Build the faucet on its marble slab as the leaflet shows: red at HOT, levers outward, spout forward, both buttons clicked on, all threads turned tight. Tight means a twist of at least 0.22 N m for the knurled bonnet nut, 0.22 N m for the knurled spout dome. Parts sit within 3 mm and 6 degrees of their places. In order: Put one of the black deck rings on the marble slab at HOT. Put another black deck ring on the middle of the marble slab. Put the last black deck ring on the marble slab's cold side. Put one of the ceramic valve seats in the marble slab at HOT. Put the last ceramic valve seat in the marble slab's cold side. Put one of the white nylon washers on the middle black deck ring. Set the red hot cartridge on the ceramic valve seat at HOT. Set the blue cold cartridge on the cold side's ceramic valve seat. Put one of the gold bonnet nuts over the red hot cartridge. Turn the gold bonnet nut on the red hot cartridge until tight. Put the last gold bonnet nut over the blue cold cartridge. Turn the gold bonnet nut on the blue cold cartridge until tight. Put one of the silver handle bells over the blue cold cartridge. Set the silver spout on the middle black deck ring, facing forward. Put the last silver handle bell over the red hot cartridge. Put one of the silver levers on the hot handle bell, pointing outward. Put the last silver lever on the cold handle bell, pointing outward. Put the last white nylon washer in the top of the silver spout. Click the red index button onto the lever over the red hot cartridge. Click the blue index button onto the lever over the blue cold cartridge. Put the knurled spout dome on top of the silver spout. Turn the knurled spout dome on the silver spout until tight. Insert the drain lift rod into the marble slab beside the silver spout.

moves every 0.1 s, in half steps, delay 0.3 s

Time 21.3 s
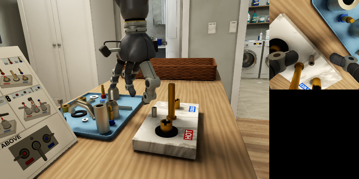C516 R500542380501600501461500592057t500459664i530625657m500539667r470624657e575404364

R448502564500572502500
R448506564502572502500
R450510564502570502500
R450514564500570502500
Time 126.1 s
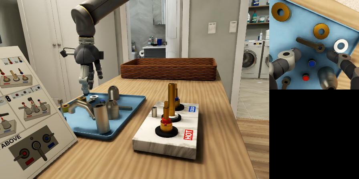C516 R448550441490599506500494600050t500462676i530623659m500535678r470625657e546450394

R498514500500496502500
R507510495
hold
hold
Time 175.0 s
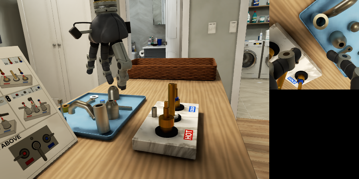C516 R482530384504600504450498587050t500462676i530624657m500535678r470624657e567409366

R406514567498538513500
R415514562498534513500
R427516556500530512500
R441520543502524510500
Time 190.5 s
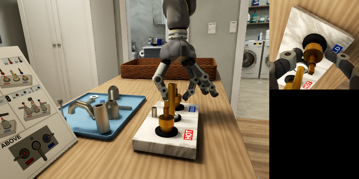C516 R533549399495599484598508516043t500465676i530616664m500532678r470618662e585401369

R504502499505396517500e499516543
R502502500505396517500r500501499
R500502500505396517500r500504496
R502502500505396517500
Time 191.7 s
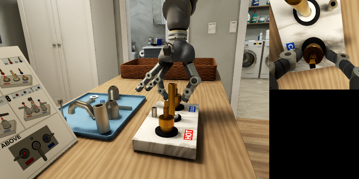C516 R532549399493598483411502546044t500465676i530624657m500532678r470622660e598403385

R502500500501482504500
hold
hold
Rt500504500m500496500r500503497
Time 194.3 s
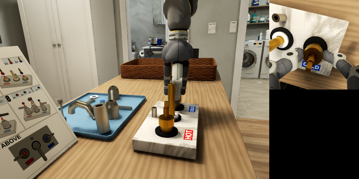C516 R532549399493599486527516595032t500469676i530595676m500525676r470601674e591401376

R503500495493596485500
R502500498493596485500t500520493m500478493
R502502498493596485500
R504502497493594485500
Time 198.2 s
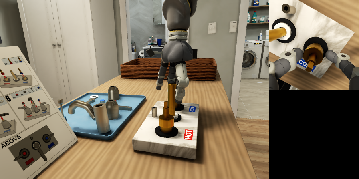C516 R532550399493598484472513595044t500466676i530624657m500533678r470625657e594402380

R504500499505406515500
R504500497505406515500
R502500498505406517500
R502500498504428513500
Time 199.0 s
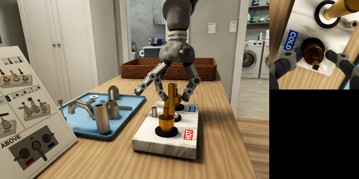C516 R532550399494598483400493495044t500466676i530624657m500533678r470625657e601405390

Rt500505500m500494500
Rt500505500m500494500
Rt500505500m500494500
Rt500503499m500495498
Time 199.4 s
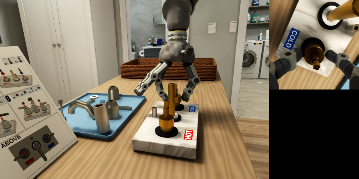C516 R532550399494598482401492492040t500467676i530624657m500531678r470625657e602406390

Rt500509497i500495505m500485495r500495505
Rt500516495i500493506m500476491r500493506
Rt500517494i500493506m500474490r500493506
R502500498500506500500t500518494i500492506m500473490r500492506
R502500500499542494500i500492506r500492506
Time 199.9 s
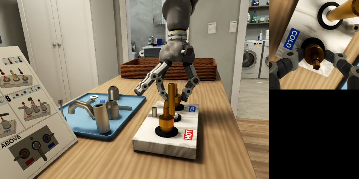C516 R532550399494598482401492492034t500470676i530624658m500527678r470624658e602406390

R502500500496578487500i500492506r500492506e467506498
R502500500495592485500i500492505r500492505
R504500499493596485500i500492505r500492505
R504500499493596485500i500493504m500475491
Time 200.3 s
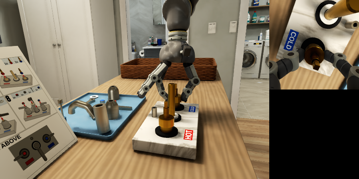C516 R532550399494598483400495506032t500471676i530614666m500526678r470614666e601405389

R504500499493594483500i500493504r500494503
R504498499493594483500
R504498497493596483500i500496502m500476492r500496502
R504500497493596483500i500497501m500477492r500495502
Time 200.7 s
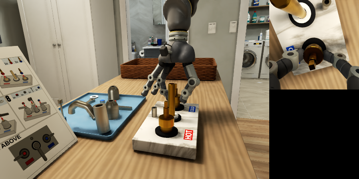C516 R532550399492598484438508578032t500470676i530604672m500525677r470604672e595403382

R504500497493594483500e464510500
R504500497491596483500t500520493i500497501m500477493r500496502
R504500497491596485500i500497501
R504500497491594485500
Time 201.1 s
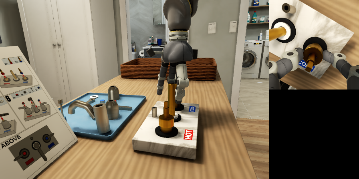C516 R532550399493599485499515599032t500469677i530599675m500524676r470599674e592402377

R504500497491596485500
R504502497493596485500
R502500498493594485500
R502500498493596485500
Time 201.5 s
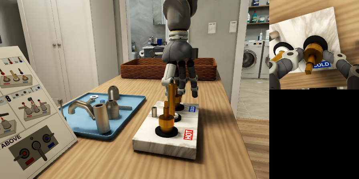C516 R532550399494599485575514565032t500469677i530595676m500525677r470595676e587401372

R504502497494596487500e467514500
R504502497494596487500
R504502497493596485500
R504502497493594483500
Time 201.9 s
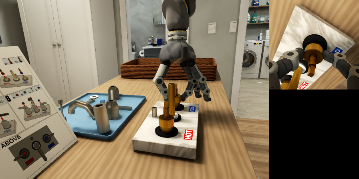C516 R532550399495599485600504495032t500471676i530595676m500526678r470595676e583401368

R504502497493588485500m500474490r500499500
R506502497496554490500
hold
hold
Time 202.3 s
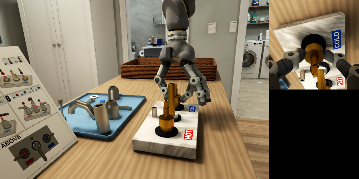C516 R532550399495599484570492429032t500472675i530595676m500527679r470595676e579402364

hold
Rt500508498m500485496
Rt500501500m500499500
Rt500498500m500501500
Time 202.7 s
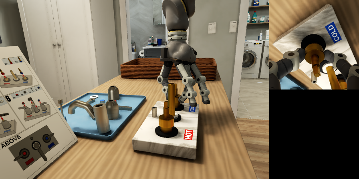C516 R532550399495599484558490419032t500472675i530595676m500527679r470594676e579402363

Rt500497500m500503500
R504502497t500497500m500504500
R504502497500500500500t500496500i500508496m500505499r500509496
Rt500496500i500517491m500503499r500517491
Ri500517490r500517490
Rt500499500i500516489r500516489
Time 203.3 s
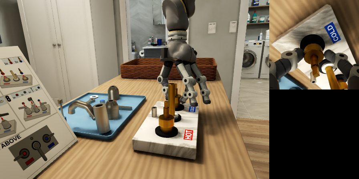C516 R532550399495599484558490419040t500468675i530595676m500531679r470594676e579402363

Ri500514490r500515489
R502500500501478504500
R502500500504438510500i500506495m500499500r500507495
R502502500505412515500
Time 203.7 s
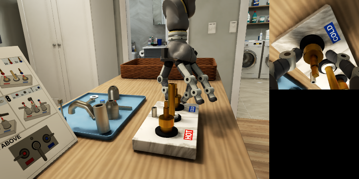C516 R532550398495599484558490419045t500465675i530618662m500533678r470618663e579402363

R502502500505406517500r500501499e498510535
R504500499507406515500i500504496r500501499
R504500499507404515500
R502502500505404517500
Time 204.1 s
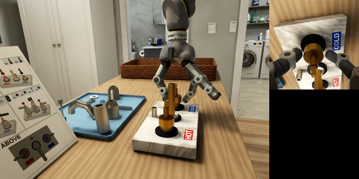C516 R532550398495599484590498457044t500465675i530621660m500533678r470624658e581401365

R502502502505406517500
R502500502505406515500
R502500498505404515500e498514537
R502502498505404515500
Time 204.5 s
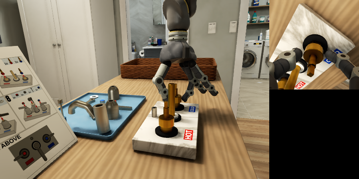C516 R532550399494599485595510530044t500465675i530622660m500532678r470623659e585401370

R502502500505406515500
R502500500505406517500
R502500500505406517500
R502500500505404515500
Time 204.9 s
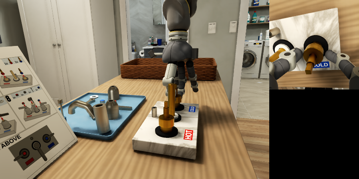C516 R532550399494599484547516587044t500465675i530622660m500532678r470623659e589401374

R502500500505404515500e502520544
R502502500505406517500
R502502500505406517500
R502500498505406515500
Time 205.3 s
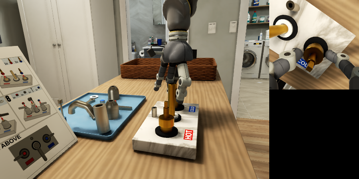C516 R532550399494598484473514595044t500465675i530622660m500532678r470623659e592402379

R502500498505406515500
R502500498505406515500e504526548
R504500497505406515500
R504500499504426513500
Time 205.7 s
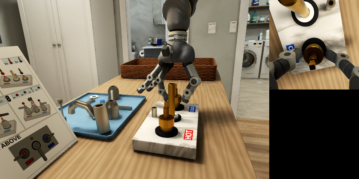C516 R532550399494598483414503551044t500465675i530622660m500532678r470623659e597403385

R502500500503466508500
hold
hold
hold
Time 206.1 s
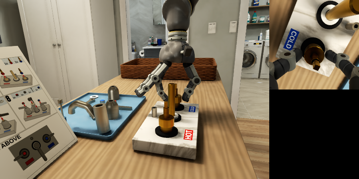C516 R532550399494598483401492492044t500465675i530622660m500532678r470623659e602406390

Rt500504501i500503497m500494500
hold
Rt500504500m500494499
Rt500506500m500494500
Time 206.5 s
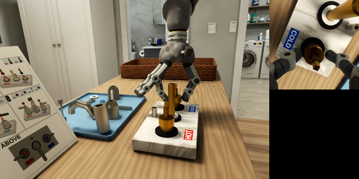C516 R532550399494598483401492492044t500465675i530622660m500532678r470623659e602406390

Rt500506500m500499500
Rt500506498i500503498m500490497r500500499
Rt500512496i500499501m500480493r500497503
Rt500517494i500494504m500472489r500493505
R502500498497522496500i500492506r500492506
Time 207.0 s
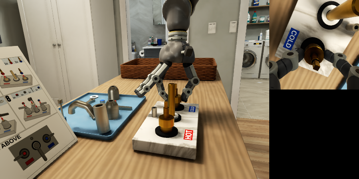C516 R532550399494598483401492492034t500470677i530621660m500527679r470623659e602406390

R504500499496562490500t500518494i500492506m500472489r500492506
R504500499495586485500i500492505r500492505
R504498499493594485500i500492505r500492505
R504498499493596485500i500492505m500473490r500492505
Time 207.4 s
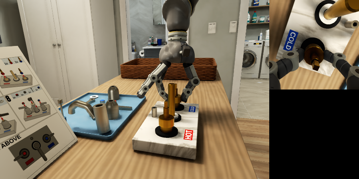C516 R532550399494598483400495507032t500471676i530615665m500525678r470614665e601406390

R504500497495596483500i500492505r500492505
R504500497493594483500i500492505m500475491r500493504e463508496
R504498497493594483500i500493504r500496502
R506500497493596483500
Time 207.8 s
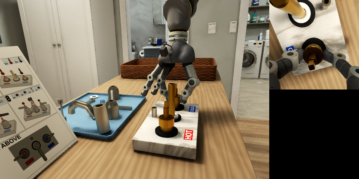C516 R532550399493598484431507572032t500470676i530606671m500524677r470605672e597403384

R506500497493596483500r500498501
R504500497491594483500
R503500495491594485500
R503500495491596485500
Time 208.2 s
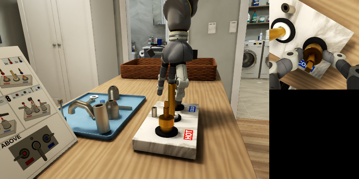C516 R532550399493599486509515598032t500469677i530598675m500524677r470599675e591401376

R503500495491596485500e466512504
R502500498491594485500
R502500498491594485500t500521492i500499500m500476492r500499500
R502500498493596485500
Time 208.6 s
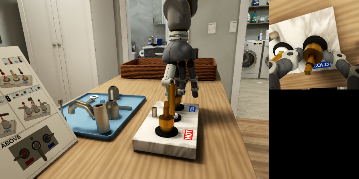C516 R533550399494599486575514564032t500469677i530598675m500524677r470598675e587401372

R502500498493596485500
R502500498494596487500t500519493i500498501m500475491r500498501
R504502497494594487500
R504500497493594485500
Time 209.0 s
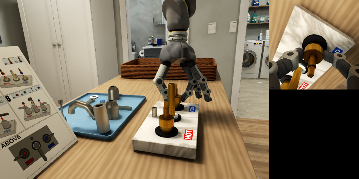C516 R532550399495599485600504495032t500470676i530597676m500525678r470597676e583401368

R504500497493596483500e463516496
R504502497496572487500m500472489r500499500
R504502497499532494500
hold
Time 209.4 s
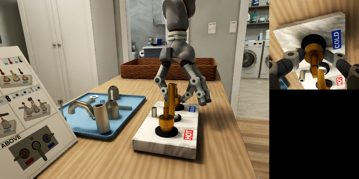C516 R532550399495599484576493435031t500471675i530595677m500526678r470595676e580401365

hold
Rt500512497m500478492
Rt500504499m500492498
Rt500499500m500501500
Rt500498500m500502500
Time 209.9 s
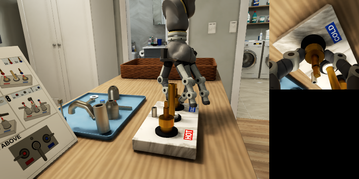C516 R532550399495599485558490419033t500471675i530595677m500527679r470594676e579402363

Rt500497500m500503500
R504502497498500500500t500496500m500504500
Rt500495500i500515492m500504499r500514492
Rt500495500i500522487r500520489
Rt500498500i500521486m500501499r500520488
Rt500500501i500514490r500517488
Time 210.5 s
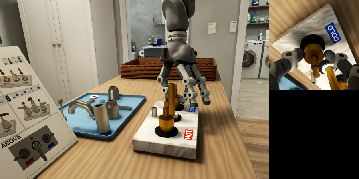C516 R532550398495599484558490419039t500468675i530595677m500530679r470594676e579402364

R504500499500494500500i500510492r500511491
R504500499503460506500r500508494
R502500500506422513500t500501500i500503497
R502500500505408517500
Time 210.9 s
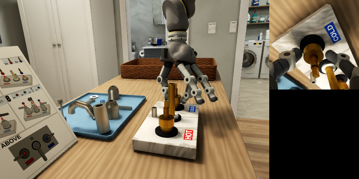C516 R532550398495599484558489419045t500464675i530618662m500533678r470616663e579402364

R504502501505406517500i500501499
R504502501505404515500
R502500500507404515500
R502500500507406517500e500512535
